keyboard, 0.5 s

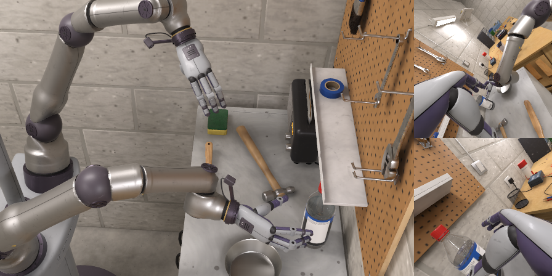R 230 1167 846, 92 18 36, 36 0 -93, 106, tips 16 -12 136, 28 114 137, 6 115 138, -18 115 134. L -6 973 1089, 31 95 -10, -30 19 94, 106, tips 17 12 136, 28 -115 137, 5 -116 138, -18 -116 134. Camera 1313, 0 72 70, 100 0 0

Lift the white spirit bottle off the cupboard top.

R> d42 f23 w19
